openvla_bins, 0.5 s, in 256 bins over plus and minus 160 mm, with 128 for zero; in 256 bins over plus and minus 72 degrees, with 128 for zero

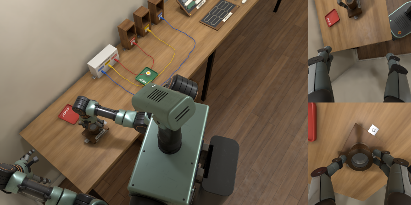R -332 135 1473, 5 52 85, 100 3 -7, 63, tips 0 -41 145, 12 39 146, -12 39 147. L -500 280 1168, 14 10 98, 59 79 -17, 126, tips 0 75 145, 12 -74 147, -12 -74 147. Base. Camera 1368, -5 -52 -85

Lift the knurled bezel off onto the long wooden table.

128 129 129 128 128 128 98 128 134 128 128 121 128 128 121 128 128 128 128 128 128 128 255 128 128 128 128 128 128 128 128 128 128 128 128
